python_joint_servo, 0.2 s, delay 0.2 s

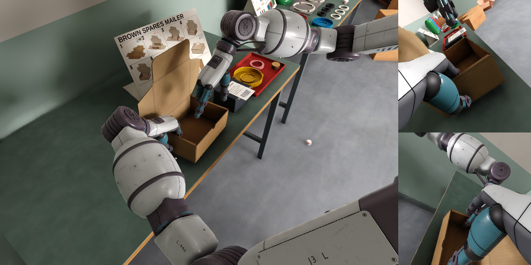R joints 56 31 -51 108 73 -71 -26, 585 40 975, 1 9 -100, 13 99 9, 77, tips 22 -10 152, 22 121 155, 8 54 93. L joints 43 33 -31 84 84 -79 -68, 658 168 840, -1 -14 -99, -2 99 -14, 3, tips 22 -49 152, 29 -74 154, 7 -72 154. Torso joints 543. Base. Camera 228 577 1540, 41 -54 -74, -80 -60 0
right.servo_j([0.973, 0.543, -0.884, 1.883, 1.268, -1.237, -0.457])
right.gripper.move(0.077)
right.move_thumb(0.022, -0.010, 0.152)
right.move_index(0.022, 0.121, 0.155)
right.move_middle(0.008, 0.054, 0.093)
left.servo_j([0.754, 0.579, -0.542, 1.471, 1.459, -1.382, -1.187])
left.gripper.move(0.003)
left.move_thumb(0.022, -0.049, 0.152)
left.move_index(0.029, -0.074, 0.154)
left.move_middle(0.007, -0.072, 0.154)
torso.move(0.543)
base.move(0.000, 0.000, 0.000)

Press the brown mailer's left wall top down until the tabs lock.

right.servo_j([0.920, 0.683, -0.808, 1.882, 1.305, -1.204, -0.476])
right.gripper.move(0.053)
right.move_thumb(0.021, 0.010, 0.153)
right.move_index(0.021, 0.107, 0.154)
left.servo_j([0.890, 0.505, -0.580, 1.235, 1.493, -1.483, -1.382])
left.gripper.move(0.001)
left.move_thumb(0.021, -0.071, 0.143)
left.move_index(0.029, -0.057, 0.148)
left.move_middle(0.007, -0.061, 0.148)
